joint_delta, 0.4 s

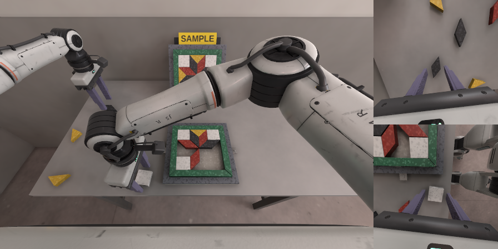R joints 93 -16 -106 89 -87 73 22, 291 145 23, 0 0 -100, -99 13 0, 69. L joints 85 34 -90 45 89 -85 -79, 614 365 48, 0 0 -100, -100 0 0, 55. Torso joints 334. Base. Head 0 53. Camera 145 0 495, 61 0 -79, 0 -100 0

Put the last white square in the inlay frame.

R500500500499500500499461 E500499
